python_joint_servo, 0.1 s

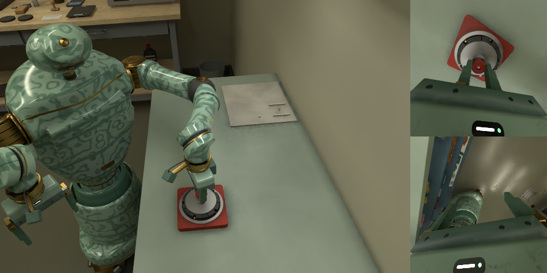R joints 128 62 -90 122 -115 126 -162, 434 -270 130, 0 0 -100, 0 -100 0, 110. L joints 110 12 -80 66 133 -126 -16, 619 64 80, 0 0 -100, -91 42 0, 28. Torso joints 183. Base. Camera 992 -273 748, -53 52 -67, 73 68 -4
right.servo_j([2.243, 1.087, -1.571, 2.137, -2.004, 2.199, -2.836])
right.gripper.move(0.110)
left.servo_j([1.913, 0.205, -1.398, 1.151, 2.327, -2.202, -0.277])
left.gripper.move(0.028)
torso.move(0.183)
base.move(0.000, 0.000, 0.000)

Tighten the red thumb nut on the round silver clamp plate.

right.servo_j([2.242, 1.086, -1.571, 2.137, -2.004, 2.198, -2.835])
left.servo_j([1.852, 0.196, -1.286, 1.154, 2.294, -2.299, -0.701])
left.gripper.move(0.018)
